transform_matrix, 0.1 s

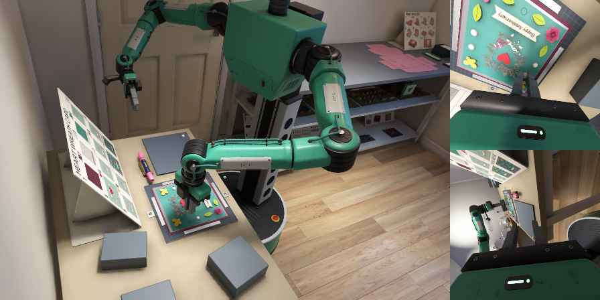R 487 -281 944, 29 85 -44, -15 -41 -90, 31. L 632 251 906, 0 0 -100, 1 100 0, 10. Base. Camera 1092 727 1666, -61 -50 -62, -71 69 14
right matrix: 0.946 -0.148 0.287 0.487 -0.323 -0.412 0.852 -0.281 -0.008 -0.899 -0.438 0.944; gripper: 0.031
left matrix: -1.000 0.014 -0.004 0.632 0.014 1.000 -0.004 0.251 0.004 -0.004 -1.000 0.906; gripper: 0.010
base: 0.000 0.000 0.000

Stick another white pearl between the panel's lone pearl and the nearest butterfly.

right matrix: 0.946 -0.148 0.288 0.487 -0.323 -0.412 0.852 -0.282 -0.007 -0.899 -0.438 0.944
left matrix: -1.000 -0.018 -0.001 0.643 -0.018 1.000 -0.005 0.265 0.001 -0.005 -1.000 0.896; gripper: 0.008
